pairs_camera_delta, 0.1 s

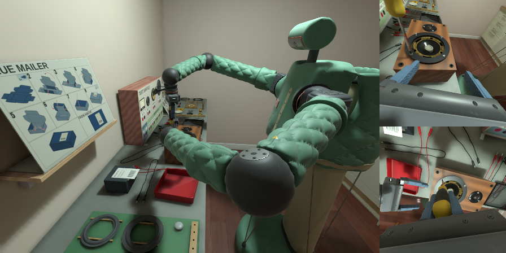R -99 -66 1009, 0 92 40, -32 -38 87, 29. L -26 80 972, 29 17 94, 94 15 -32, 110. Base. Camera 1443, 1 -92 -40

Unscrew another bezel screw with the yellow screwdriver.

R: position x=+0 y=-2 z=-1 rotation rx=+0.2 ry=-12.4 rz=-5.4 grip=-10 | L: position x=+0 y=+0 z=+0 | base forward=+0 left=+0 turn_left=+0.0
